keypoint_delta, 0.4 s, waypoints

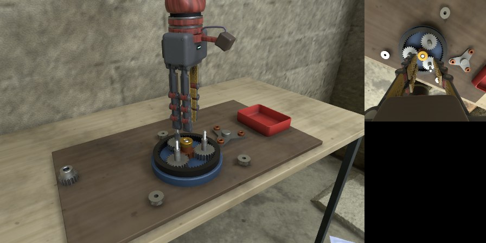R 5 233 469, 0 100 1, 49 -1 87, 39. Base. Camera 367, -2 46 89, 100 3 0

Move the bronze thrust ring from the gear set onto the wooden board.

R495504495498499499498500499 B500500500
